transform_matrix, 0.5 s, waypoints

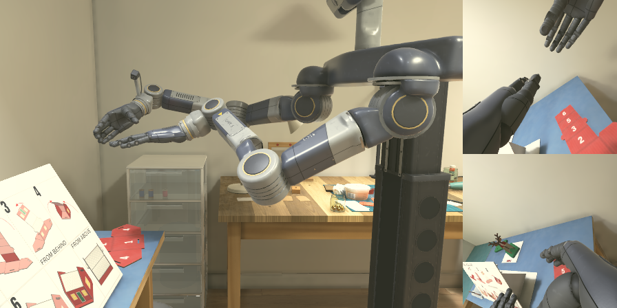R 671 -273 1143, -2 94 -34, 95 -8 -29, 96, tips 15 -12 123, 21 106 124, 4 106 125, -13 107 122, -28 104 102. L 584 -161 1046, 42 -4 -91, -90 8 -42, 30, tips 56 -104 74, 27 -143 97, 5 -154 102, -17 -145 97, -39 -121 88. Base. Camera 563 858 1231, -20 -97 -15, -98 21 0
right matrix: 0.297 0.955 -0.022 0.671 0.328 -0.081 0.941 -0.273 0.897 -0.287 -0.337 1.143; gripper: 0.096; thumb: 0.015 -0.012 0.123; index: 0.021 0.106 0.124; middle: 0.004 0.106 0.125; ring: -0.013 0.107 0.122; little: -0.028 0.104 0.102
left matrix: -0.092 -0.903 0.419 0.584 -0.996 0.084 -0.037 -0.161 -0.002 -0.421 -0.907 1.046; gripper: 0.030; thumb: 0.056 -0.104 0.074; index: 0.027 -0.143 0.097; middle: 0.005 -0.154 0.102; ring: -0.017 -0.145 0.097; little: -0.039 -0.121 0.088
base: 0.000 0.000 0.000

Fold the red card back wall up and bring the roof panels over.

right matrix: 0.297 0.955 -0.023 0.671 0.328 -0.080 0.941 -0.272 0.897 -0.287 -0.337 1.093
left matrix: -0.092 -0.904 0.418 0.584 -0.996 0.084 -0.036 -0.160 -0.003 -0.420 -0.908 0.994; little: -0.039 -0.120 0.088
